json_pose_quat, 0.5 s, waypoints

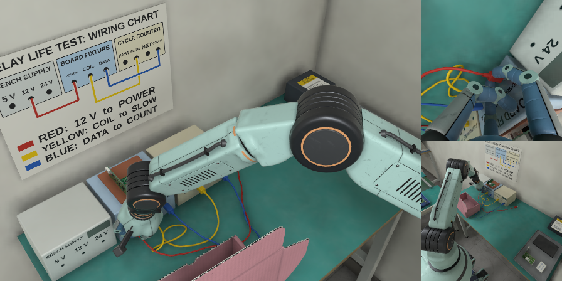R 558 378 846, 34 -2 -94, 94 -3 34, 20, tips 0 28 102, 13 2 142, -12 3 143. Base. Camera -20 637 1681, 57 -48 -67, -64 -77 0
{"arm": {"position": [0.558, 0.378, 0.846], "rotation": [0.127, 0.708, 0.685, 0.119], "gripper": 0.020, "thumb": [0.000, 0.028, 0.102], "index": [0.013, 0.002, 0.142], "middle": [-0.012, 0.003, 0.143]}, "base": [0.000, 0.000, 0.000]}

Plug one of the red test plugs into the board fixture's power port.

{"arm": {"position": [0.564, 0.379, 0.846], "gripper": 0.016, "index": [-0.009, 0.000, 0.131], "middle": [0.010, 0.002, 0.131]}}
